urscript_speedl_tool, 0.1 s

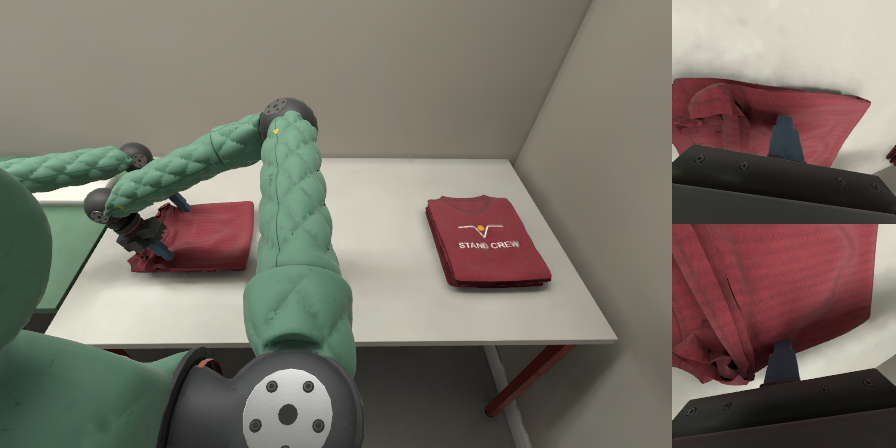R -452 775 620, 42 91 1, 90 -42 6, 0. L -460 775 816, 42 91 1, 91 -42 6, 0. Base. Camera 1625, 2 72 70, 100 -2 0

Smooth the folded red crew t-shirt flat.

speedl(in_tool([0.001, -0.040, 0.011, 0.00, 0.00, 0.00]), a=5) # right
rq_move(255) # right
speedl(in_tool([0.004, -0.043, 0.024, 0.00, 0.00, 0.00]), a=5) # left
rq_move(254) # left
set_base([0.000, 0.000, 0.00])
